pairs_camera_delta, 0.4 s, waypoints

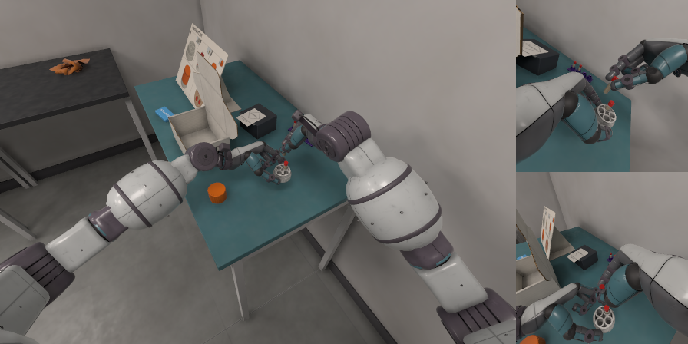R 86 -82 744, -53 38 75, 37 -70 61, 0, tips 21 43 153, 24 69 154, 9 55 80. L 69 -2 785, 80 58 15, -38 69 -62, 32, tips 21 -22 153, 22 -92 154, 9 -56 78. Base. Head 7 48. Camera 676, 0 -66 -75

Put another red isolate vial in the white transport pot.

R: position x=-14 y=+30 z=-7 rotation rx=-0.6 ry=-2.7 rz=-2.9 grip=+1 thumb thumb_x=+2 thumb_y=+10 thumb_z=-3 index index_x=+2 index_y=-9 index_z=-3 middle middle_x=+0 middle_y=+1 middle_z=-1 | L: position x=+0 y=+0 z=+0 grip=-15 thumb thumb_x=+4 thumb_y=-35 thumb_z=-9 index index_x=+6 index_y=+35 index_z=-10 middle middle_x=+0 middle_y=+0 middle_z=+0 | base forward=+0 left=+0 turn_left=+0.0 | head pan=-0.1 tilt=+0.0
